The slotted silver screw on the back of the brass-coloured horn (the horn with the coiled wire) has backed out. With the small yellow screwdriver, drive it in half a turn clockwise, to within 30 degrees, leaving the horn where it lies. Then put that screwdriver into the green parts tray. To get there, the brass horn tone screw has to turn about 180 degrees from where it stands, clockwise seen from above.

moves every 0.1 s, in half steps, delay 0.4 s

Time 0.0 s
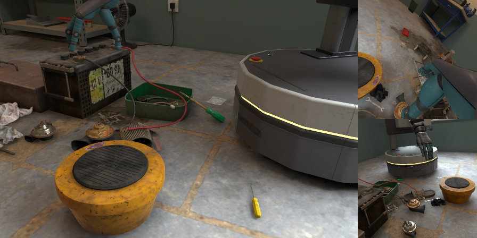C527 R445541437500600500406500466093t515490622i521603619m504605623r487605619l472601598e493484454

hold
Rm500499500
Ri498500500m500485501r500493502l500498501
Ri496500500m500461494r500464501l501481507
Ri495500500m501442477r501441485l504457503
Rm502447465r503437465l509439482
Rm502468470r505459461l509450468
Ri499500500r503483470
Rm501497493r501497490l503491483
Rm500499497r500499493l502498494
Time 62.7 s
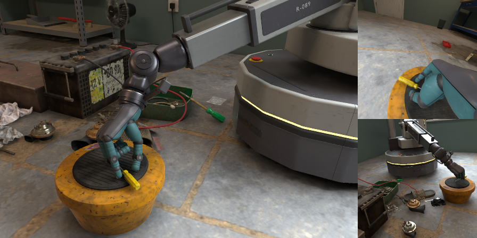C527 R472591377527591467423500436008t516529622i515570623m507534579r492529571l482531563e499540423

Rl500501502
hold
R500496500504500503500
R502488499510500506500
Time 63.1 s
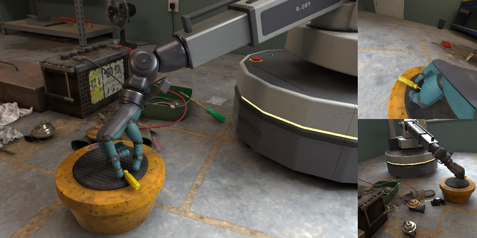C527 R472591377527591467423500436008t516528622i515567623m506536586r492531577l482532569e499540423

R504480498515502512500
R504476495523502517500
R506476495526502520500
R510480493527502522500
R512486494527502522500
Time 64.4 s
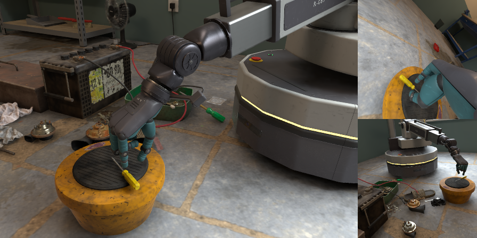C527 R475585376495600508421501439008t516528622i515567623m506536587r491532578l482533570e517528406

R506506495529502521500
R504506495525500518500
R503506496519500515500
R502504499512500510500
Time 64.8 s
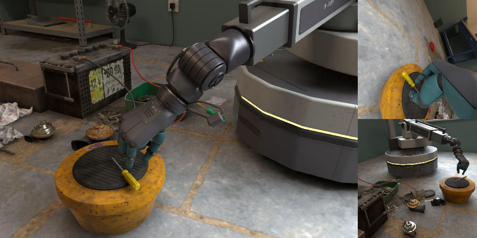C527 R478585375478593531420501441008t516528622i515567623m506536587r491532578l482533570e526530397

hold
hold
hold
R500502500500500500500
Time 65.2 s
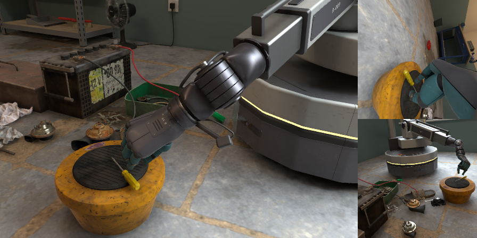C527 R478586375467583545419500441008t516528622i515567623m506536587r491532578l482533570e531534389

R500504500
R500506500
R500506500
R500506500
R498506501
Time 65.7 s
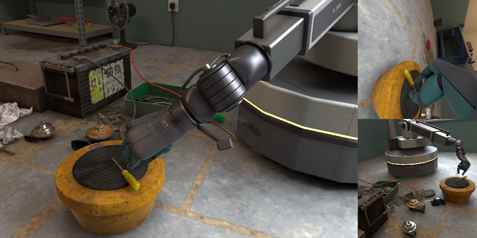C527 R479586375466582546419500441008t516528622i515567623m506536587r491532578l482533570e532535388

R498506501
R500506500
R500506500
R500506500
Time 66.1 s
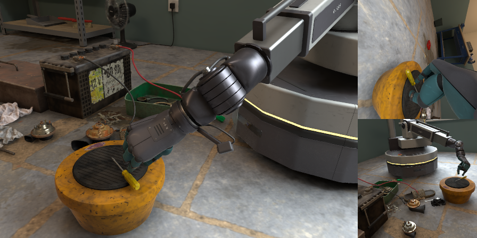C527 R479587375466582546419500441008t516528622i515567623m506536587r491532578l482533570e532536388

R500506500
R500506500
R500500500
hold
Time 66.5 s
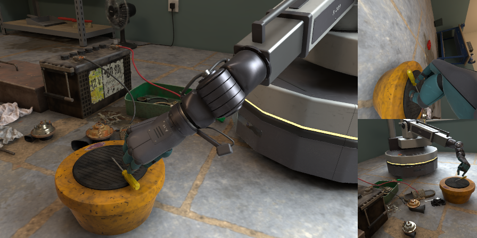C527 R478588375466582546419500441008t516528622i515567623m506536587r491532578l482533570e532537388

hold
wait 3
R497500499
R495502498
R494502497
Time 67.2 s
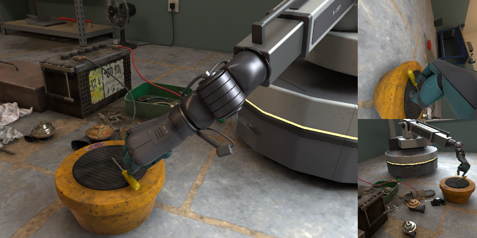C527 R479589375466582546419500441008t516528622i515567623m506536587r491532578l482533570e532538388

R493502495
R490500494
R491500496
hold
R497500499
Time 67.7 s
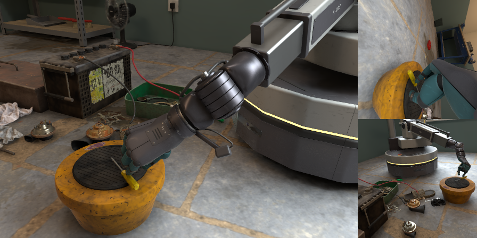C527 R478589374466582546419500441008t516528622i515567623m506536587r491532578l482533570e531538388

hold
R500500500
hold
hold
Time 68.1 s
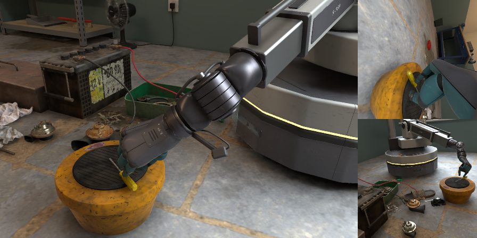C527 R476589373466582546419500441008t516528622i515567623m506536587r491532578l482533570e530538387

hold
Rt499496501i500506500m500502504
Rt499485503i501517501m499513520
Rt499474502i504525499m499538533
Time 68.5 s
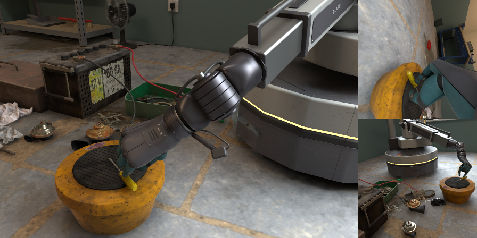C527 R476589373466582546419500441008t516528622i515567623m506536587r491532578l482533570e530538386

Rt500471500i507529497m500557531
Rt501475498i506521496m501549518
Rt500484498i505513497m501533504
Rm501518499
Rt500497499
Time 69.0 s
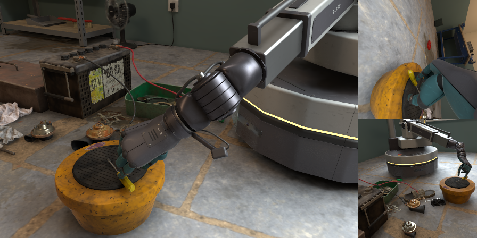C527 R476589373466582546419500441024t515520624i516577623m505542599r491532578l482533570e530538386

Rt500501500i501498501m500498500
R499500498503500501500t500505500i500495502m500491500
R500500496504500503500t500508500i500492502m500487500
R501498493505502504500t500510500i500490503m500488500
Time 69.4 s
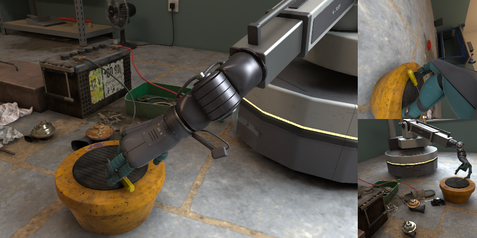C527 R476589373466582546419500441093t515491623i523603619m506600623r491532578l482533570e530538386

R499496494507502505500t500510499i500490502m500489500
R499498494510500506500t500510500i500492502m500489500
R501498493510500506500t500511500i500492501m500489500
R500498491507502505500t500510500i500491500m500489500
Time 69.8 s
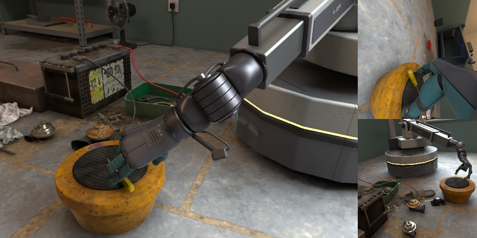C527 R476589373465581548419500441087t515495622i524598621m506596623r491532578l482533570e530538386

R500498491507502505500t500508500i500490500m500489500
R500500491508500507500t500507500i500491500m500489500
R501500493508500507500t500506500i500491500m500495500
R500502491507500505500t500507500i500490500m500495500
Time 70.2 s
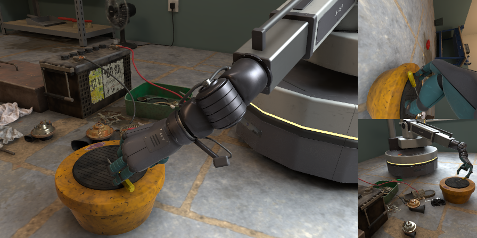C527 R476588372462576553419500442063t515507622i524588623m506582623r491532578l482533570e531540382

R500504491507500505500t500508500i500493500m500498500
R500506491506502503500t500508500i500494500
R499506494506502503500t500499500i500498500m500499500
R499506494506500503500t500505498i500495499m500496499r500499499l501500500
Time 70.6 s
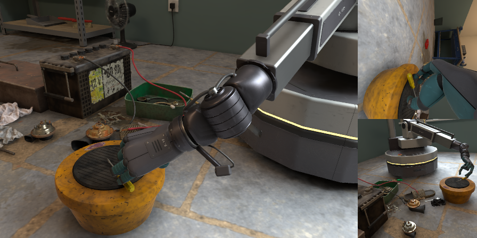C527 R476588370459571557418500442041t515516622i524576623m506569623r491532578l482533570e532541378

R501506493506500503500t500502500i500499500m501500500r500499500l501500501
R500506491506500503500t500502500i500499500m501500500
R500508491506500503500t501508498i499497499m500497499r500499498l501500499
Rt500501500i500501500m500501500r500500499l500500501
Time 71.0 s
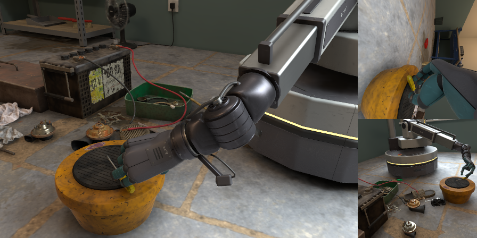C527 R476589368458567561418500443028t515524622i524568623m506567623r491532578l482533570e533544374

R499504498503502501500t500502500
R499502498m500503501l500500501
hold
hold
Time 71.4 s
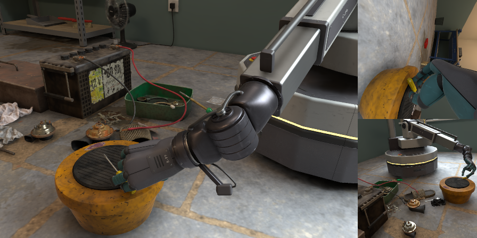C527 R476590367456563564418500443024t515526622i524566623m507566623r492531578l482532570e534547371

hold
R500494500500498500500
R500486500500494500500
R501478502500492500500
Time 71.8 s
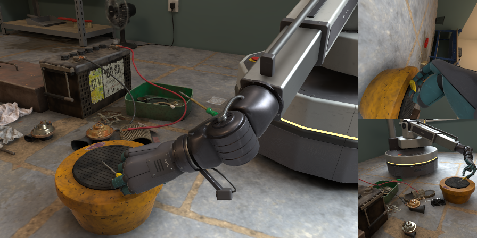C527 R476590366456562565417501444024t515528622i524567623m507567623r492531578l482532570e533548370

R501476506500490500500
R499482516500490500500
R499490523498490501500
R499496528498490501500
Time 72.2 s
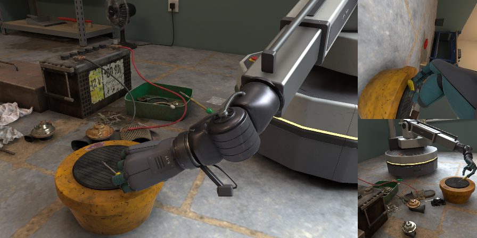C527 R476588366454561564419500441024t515528622i524567623m507567623r492531578l482532570e534546371

R499500528500490500500
R497504524500492500500
R497506515
R499504507500498500500
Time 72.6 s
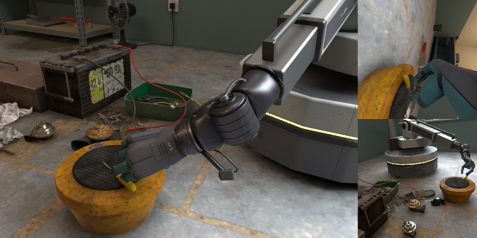C527 R476585369450562561423500436024t515528622i524567623m507567623r492531578l482532570e535543377

hold
R500500500
hold
hold
